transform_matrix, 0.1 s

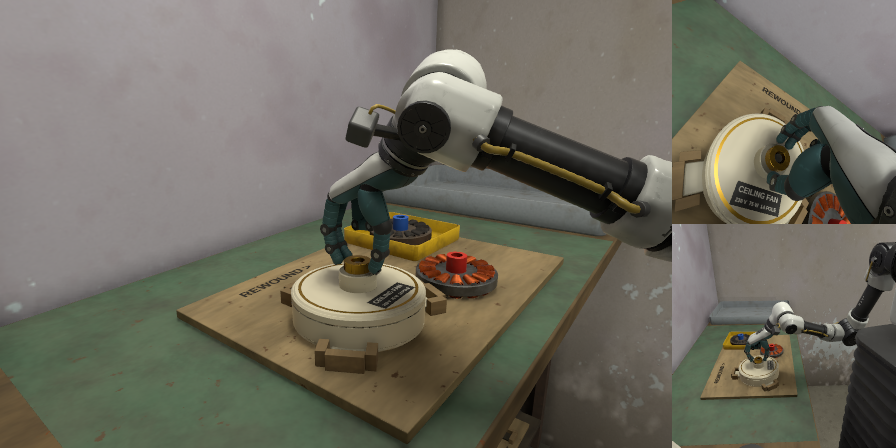R 431 -347 99, 0 0 -100, 94 -34 0, 39, tips 15 20 124, 24 74 125, 6 73 126, -10 41 66, -21 40 59. Base. Camera 231 122 295, 42 -86 -29, -90 -43 -3
matrix: 0.339 0.941 0.002 0.431 0.941 -0.339 0.001 -0.347 0.002 0.001 -1.000 0.099; gripper: 0.039; thumb: 0.015 0.020 0.124; index: 0.024 0.074 0.125; middle: 0.006 0.073 0.126; ring: -0.010 0.041 0.066; little: -0.021 0.040 0.059
base: 0.000 0.000 0.000

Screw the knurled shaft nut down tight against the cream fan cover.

matrix: 0.341 0.940 0.002 0.431 0.940 -0.341 0.004 -0.347 0.004 0.000 -1.000 0.099; gripper: 0.033; thumb: 0.015 0.025 0.124; index: 0.024 0.069 0.125; middle: 0.006 0.067 0.126; little: -0.021 0.039 0.060
